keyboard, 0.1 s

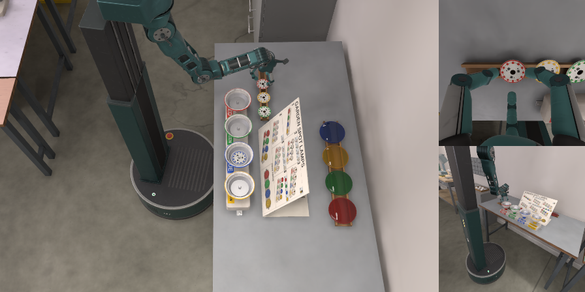R 170 1676 1263, 0 100 0, -50 0 -86, 55, tips 0 -36 153, 31 18 153, -31 18 153. Base. Camera 1741, -2 88 47, 100 3 0

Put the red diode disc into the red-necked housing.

> a1 f5
